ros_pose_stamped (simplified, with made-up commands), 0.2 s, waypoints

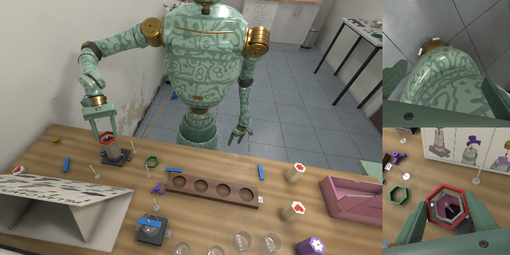R 538 -309 985, 56 31 -77, 49 -87 1, 56. L 39 289 473, 39 -18 -90, 61 -68 40, 110. Base. Camera 932 89 1522, -68 -10 -72, -18 98 3
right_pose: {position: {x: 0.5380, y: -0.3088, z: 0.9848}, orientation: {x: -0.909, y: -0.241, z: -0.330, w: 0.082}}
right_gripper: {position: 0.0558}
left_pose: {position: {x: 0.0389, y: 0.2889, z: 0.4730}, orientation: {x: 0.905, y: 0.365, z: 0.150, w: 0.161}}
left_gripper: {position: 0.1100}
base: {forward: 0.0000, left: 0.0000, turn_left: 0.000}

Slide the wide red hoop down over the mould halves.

right_pose: {position: {x: 0.5382, y: -0.3089, z: 0.9704}, orientation: {x: -0.909, y: -0.241, z: -0.330, w: 0.083}}
right_gripper: {position: 0.0461}
base: {forward: 0.0000, left: -0.0002, turn_left: 0.000}
